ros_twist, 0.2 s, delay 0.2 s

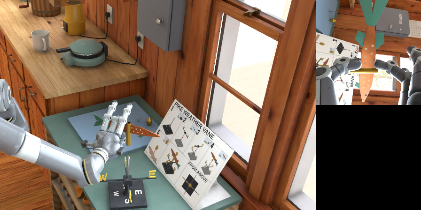R 473 -255 1069, 78 62 2, -7 5 100, 26, tips 0 -27 158, 30 95 176, 0 23 161, -30 95 177. Base. Camera -104 -1378 1979, 46 71 -54, 86 -51 7

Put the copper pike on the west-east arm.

twist: {linear: {x: -0.015, y: -0.030, z: -0.056}, angular: {x: 0.01, y: -0.04, z: 0.04}}
gripper: {position: 0.011}
thumb: {thumb_x: 0.000, thumb_y: 0.000, thumb_z: 0.000}
index: {index_x: 0.000, index_y: 0.000, index_z: 0.000}
middle: {middle_x: 0.000, middle_y: 0.000, middle_z: 0.000}
ring: {ring_x: 0.000, ring_y: 0.000, ring_z: 0.000}
cmd_vel: {linear: {x: 0.000, y: 0.000}, angular: {z: 0.00}}
